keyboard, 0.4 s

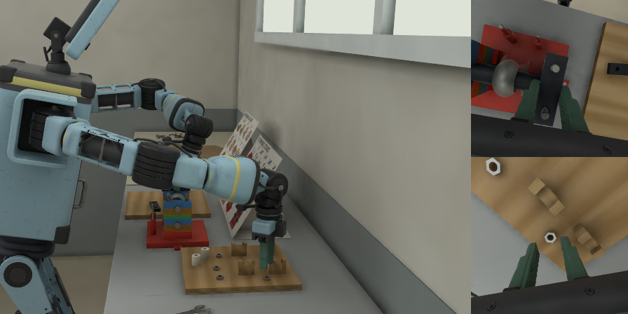R 95 581 1384, -1 100 -1, 39 2 92, 31. L -178 496 1797, -33 94 -5, -14 1 99, 27. Base. Camera 648, 1 22 98, 100 -3 0

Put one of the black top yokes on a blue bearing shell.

L> f1 z10
